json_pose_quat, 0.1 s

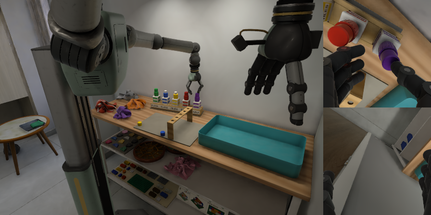R 515 -384 512, 0 0 -100, 0 100 0, 126, tips 0 -75 145, 23 74 147, 0 74 147, -23 74 147. L 512 603 184, 1 -1 -100, 100 -3 1, 39, tips 0 30 144, 23 -26 146, 0 -27 146, -23 -26 146. Base. Camera 289 -753 670, -2 91 -41, 100 0 -5
{"right": {"position": [0.515, -0.384, 0.512], "rotation": [0.001, 0.000, -1.000, 0.000], "gripper": 0.126, "thumb": [0.000, -0.075, 0.145], "index": [0.023, 0.074, 0.147], "middle": [0.000, 0.074, 0.147], "ring": [-0.023, 0.074, 0.147]}, "left": {"position": [0.512, 0.603, 0.184], "rotation": [0.007, 0.718, 0.696, 0.002], "gripper": 0.039, "thumb": [0.000, 0.030, 0.144], "index": [0.023, -0.026, 0.146], "middle": [0.000, -0.027, 0.146], "ring": [-0.023, -0.026, 0.146]}, "base": [0.000, 0.000, 0.000]}

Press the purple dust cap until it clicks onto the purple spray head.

{"right": {"position": [0.515, -0.385, 0.511]}, "left": {"position": [0.508, 0.602, 0.165], "rotation": [0.003, 0.719, 0.695, -0.004], "gripper": 0.037, "thumb": [0.000, 0.028, 0.144]}}
